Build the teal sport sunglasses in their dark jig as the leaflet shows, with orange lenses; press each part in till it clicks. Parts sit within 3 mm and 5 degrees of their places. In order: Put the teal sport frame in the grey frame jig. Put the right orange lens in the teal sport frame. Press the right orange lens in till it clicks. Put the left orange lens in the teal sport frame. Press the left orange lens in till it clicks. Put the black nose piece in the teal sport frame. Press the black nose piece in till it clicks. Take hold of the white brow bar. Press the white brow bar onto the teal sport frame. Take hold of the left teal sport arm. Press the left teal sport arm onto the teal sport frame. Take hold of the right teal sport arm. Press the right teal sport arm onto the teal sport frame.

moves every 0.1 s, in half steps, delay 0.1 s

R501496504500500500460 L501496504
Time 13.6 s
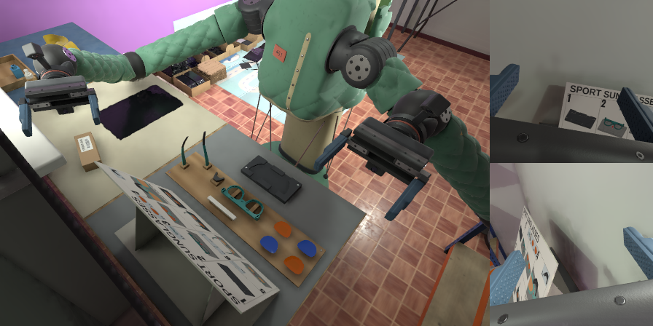C549 R416596355542509410410492457110e394655513 L543580310429508430429501571110e681652353

R503498507499500506460
R509500509500498514460
R520502515500496528460
R533504521499494544460
R546508527498490562500
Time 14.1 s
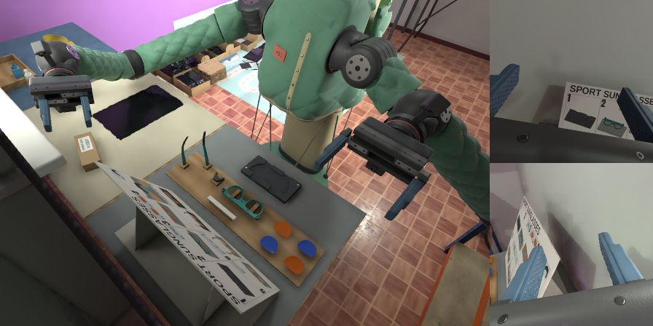C549 R419597357542516411414474455038e393652515 L543580310429509430429500571110e681652353

R556510529496484574500
R560514530495478582500
R562514528495474582500e486450496 L500498502
R561516524496472580500e487448494
R559516521494468580500
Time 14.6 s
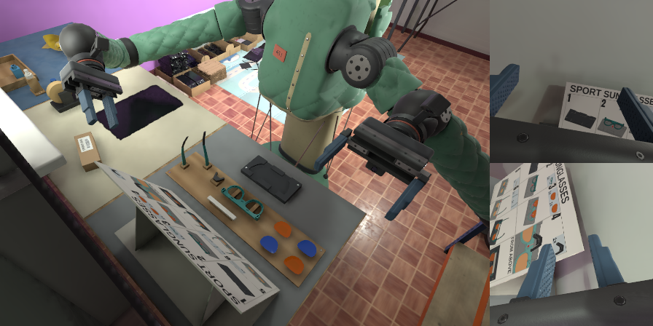C549 R433601363538538416454429447038e390643517 L543580310429509430429500571110e681652353

R560518519494464578500
R558518515494462576500
R559520513492458576500
R559520511493456574500
R559522509493454572500
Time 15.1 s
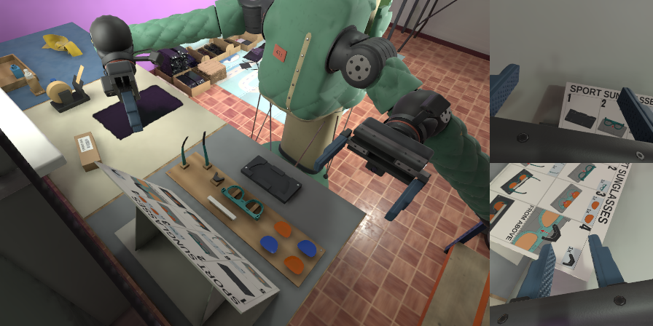C549 R450607367530559425535420451038e388630512 L543580310429509430429500571110e681652353

R560522505495452572500e502456462
R556524505495450568500e504458462
R556524503495448568500e506460459
R556526503494446566500e508464459
R555528500496446566500
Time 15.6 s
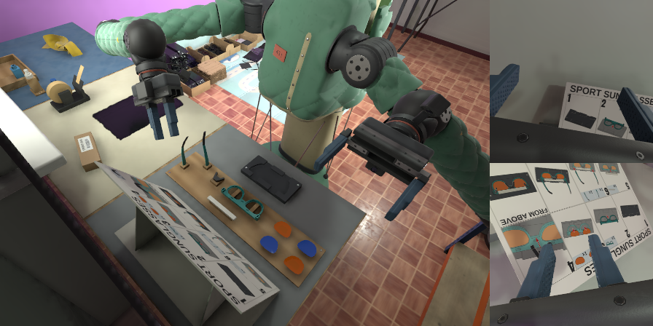C549 R463614367522571433587454480038e388620504 L543580310430509430429500571110e681652353

R555530498496444566500
R553530498496444564500
R553532498498440562500
R551532498500440563500
R549536496501442561500e520460449
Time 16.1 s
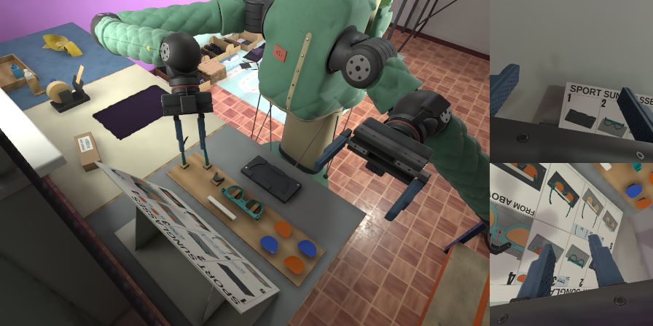C549 R478623366510579440592515536038e392608491 L543580310430509430429500571110e681652353

R547536495503442561500e520456450
R547536497505440559500e527454445
R547540499505440559500e529460446
R545540497507440560500e531456444
R543542499509440558500e538450441
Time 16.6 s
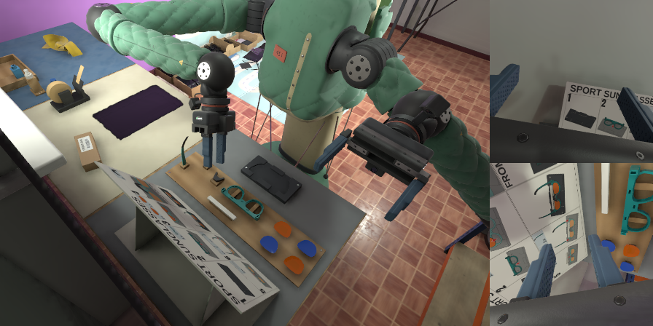C549 R489633364498583444548550572038e397599481 L543580310430509430429500571110e681652353

R542546501513440559500e542452438
R540544500515440557500
R540546502519438558500
R536548504522440556500
R534548505524444552500
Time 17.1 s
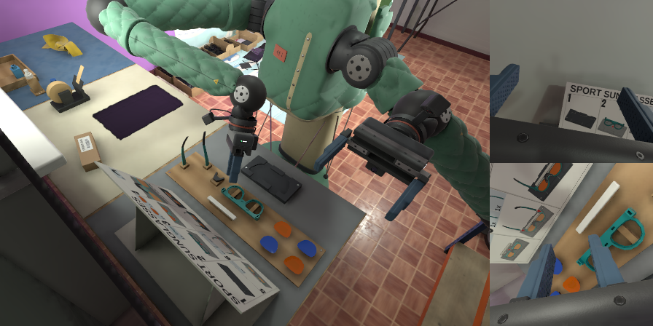C549 R501647364481585451470542585038e410582463 L543580310430509430429500571110e681652353

R529546507525448548500
R525540508524456542500
R521534509523462534500e550472453
R515526508518472525500e540478464
R511518508513480518500
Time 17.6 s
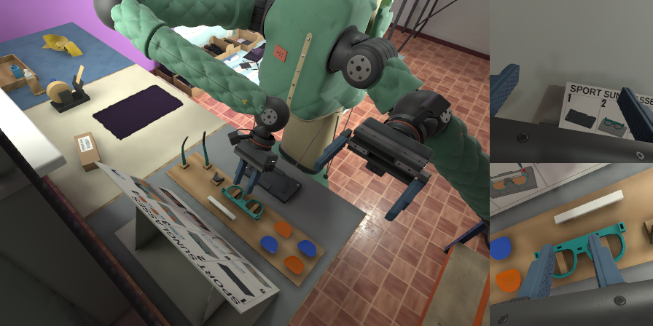C549 R506657365469586459432510573038e421574453 L543580310430509430429500571110e681651353

R507512505510486512500
R504504503507492507500
R502502502
hold
hold
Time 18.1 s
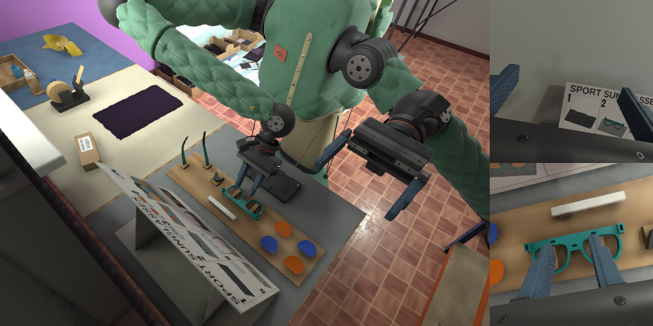C549 R508660365466586461425500567038e425572449 L543580310429509430429500571110e681651353

hold
hold
hold
R499494504
R499494506
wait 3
R500506500
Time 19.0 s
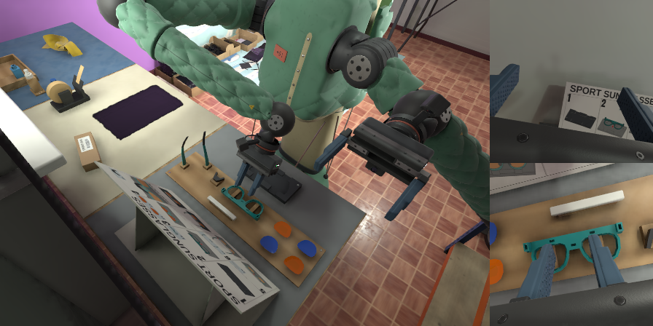C549 R508660365466586461425500567038e425571449 L543580310429509430429500571110e681651353

R500516500
R498534498
R497546495
R498544498
R500536500
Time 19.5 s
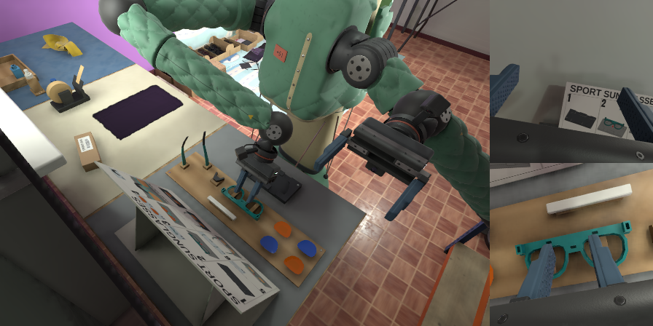C549 R507668364466586462425500567038e425576448 L543580310429509430429500571110e681651353

R502520502
R502510502
R500504502
R500502502
hold
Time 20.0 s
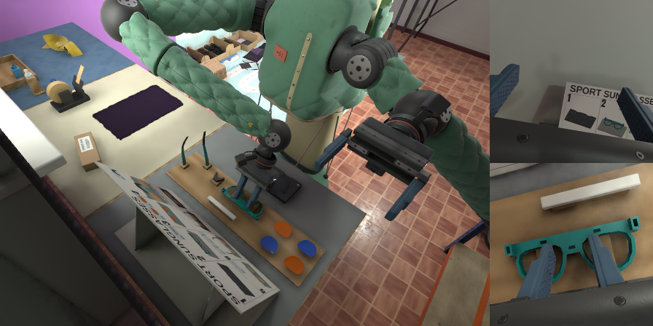C549 R507673364466586461425500567038e426580446 L543580310429509430429500571110e681651353

R502498502500498500484
hold
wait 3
R499498504500500500495
hold
hold
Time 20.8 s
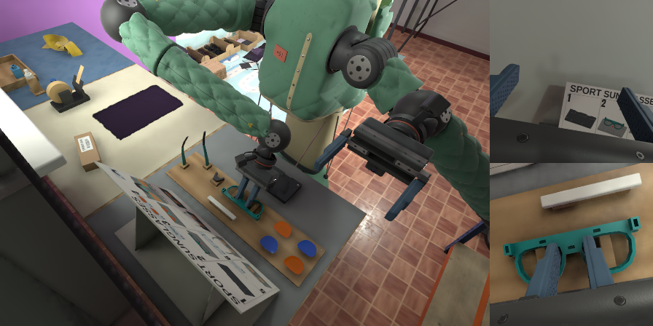C549 R507673364466586461425500566026e425580446 L543580310429509430429500571110e681651353

R500496502
R500494502
R500484502
R503476505
R512474514
R524480528500500498500
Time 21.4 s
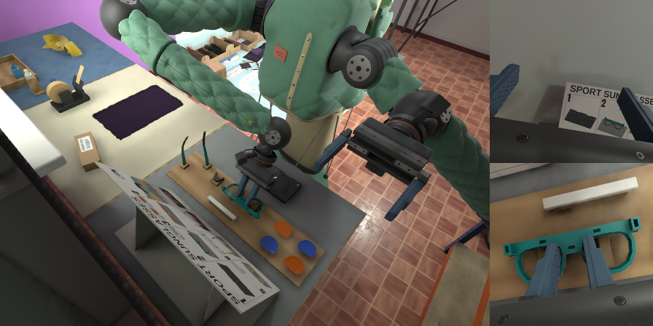C549 R508670365466586461425500566026e425578447 L543580310429509430429500571110e681651353

R543488549503502496500
R558494568507502495500e515504484
R569498580507500495500e521502479
R569500580507500495500e520504479
R557502566507500495500
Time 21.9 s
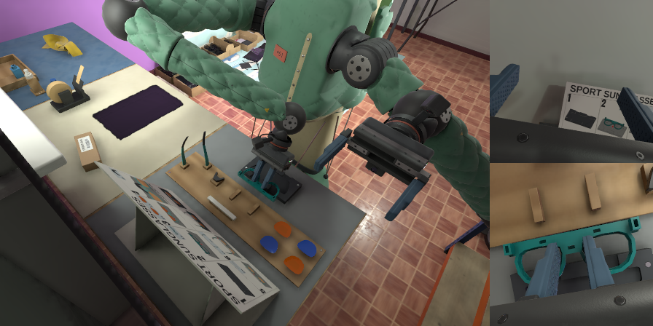C549 R523669381469588465425500566026e429577444 L543580310429509430429500571110e681651353

R541506549507500495500
R522510528
R508514513
R501510504500500498500
R500504502
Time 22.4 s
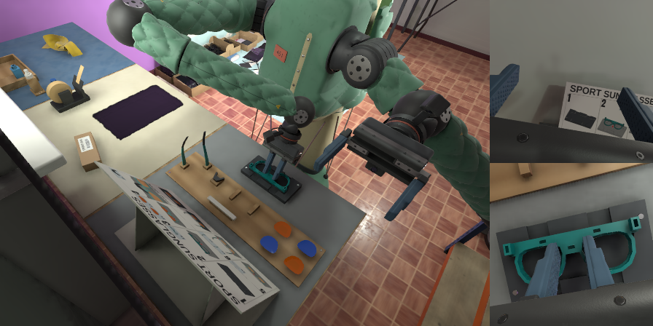C549 R528671388471590468425500566026e431579441 L543580310429509430429500571110e681651353

R500500502
hold
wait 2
R500500502
R500504502502498502500
R502506502
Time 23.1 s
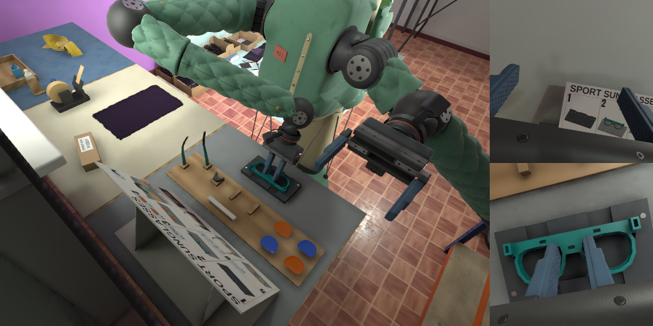C549 R528672388472590468425500566026e431580441 L543580310429509430429500571110e681651353

R502504502500500500500
R502502502
R501502504498500500500
R501502504493498505500
R502500502489500508500
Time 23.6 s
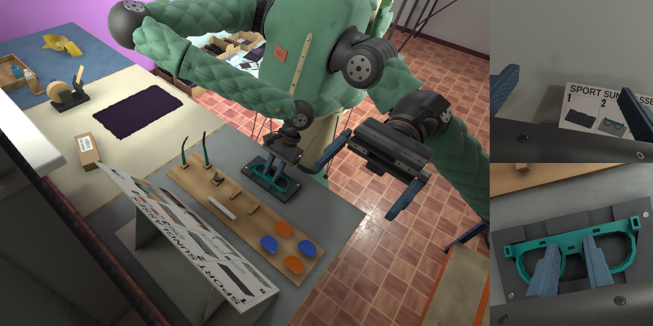C549 R529674388472590468425500566026e431581441 L543580310429509430429500571110e681651353

R502500502491500509500
R502500502493500509510
R500502502495500505500
hold
hold
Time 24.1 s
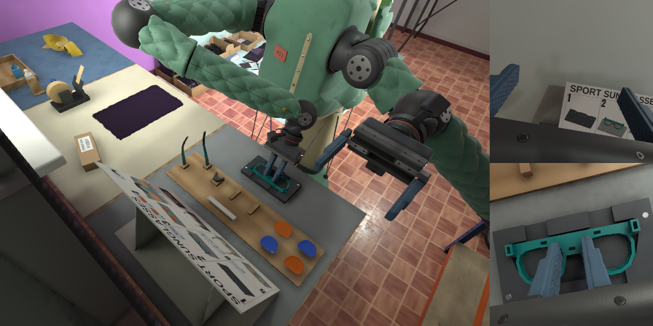C549 R529674388465585461425499566033e435579438 L543580310429509430429500571110e681651353

R502498502
hold
hold
R502486502
R502472502500500500529
R501456496
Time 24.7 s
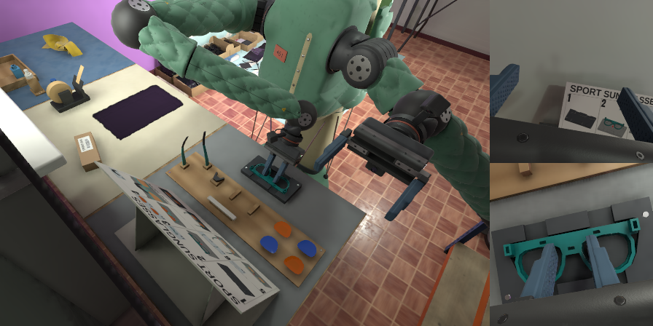C549 R529674388466585461425500566033e435579438 L543580310429509430429500571110e681651353

R500450486
R504460462500504500500
R508478436500506500500
R512490411498508500500
R511494401498508502500
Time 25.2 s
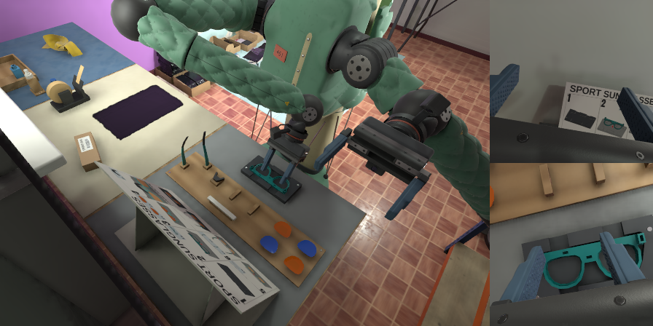C549 R530665380465586462426499567061e437574438 L543580310430509430429501571110e681651353

R512494395498508502500
R512494395498508500500
R511494401498508500500e550516463
R511496407498508500500
R509502429498506502500
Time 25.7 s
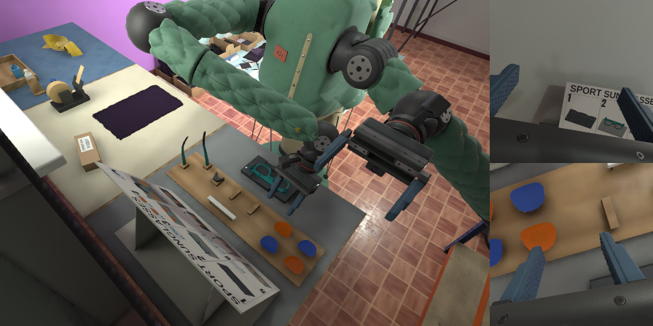C549 R533664351461585465432499573061e451577428 L543580310430509430429500571110e681651352

R505510452498504502500
R502512476
R501512494498502500500
R500508502
hold
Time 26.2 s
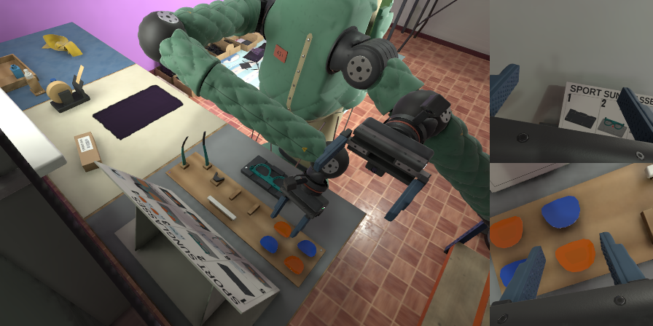C549 R534667342459585466434499576061e454580425 L543580310429509430429500571110e681651352

R500500502498500500500
hold
hold
hold
R499506504
R499518504
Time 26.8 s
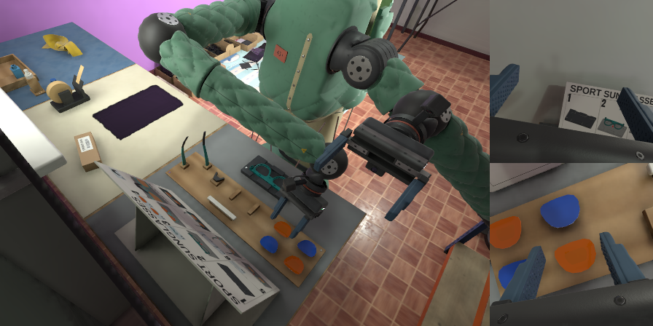C549 R534668342460585465435500576061e454581425 L543580310429509430429500571110e681651352

R499520504
R500516502
R502508502
R502502502
R500498502500502500500
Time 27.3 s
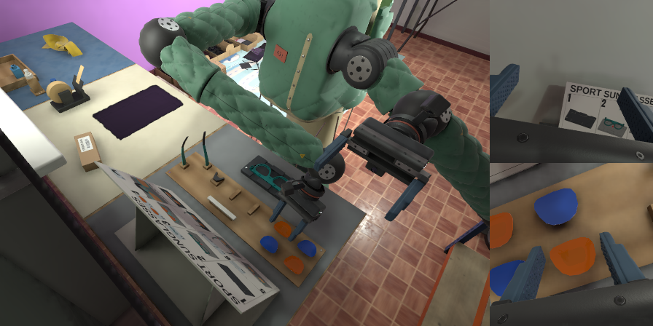C549 R534673342460585465435500576061e455584424 L543580310429509430429500571110e681651352

R500498502500502500485
hold
hold
hold
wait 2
R500484502
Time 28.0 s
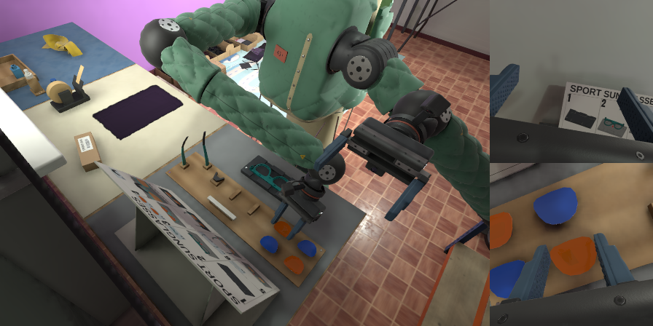C549 R534673342459585466435500576050e455584424 L543580310429509430429500571110e681651352

R499470506
R497464520
R492468539
R484480566e473482520
R480490592
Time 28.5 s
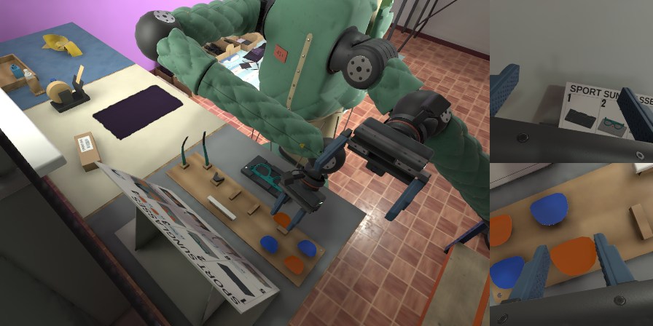C549 R533667347459584465435500576050e452580426 L543580310429509430429500571110e681651352

R477496606
R477498610
R476498614
R474498613
R475498609
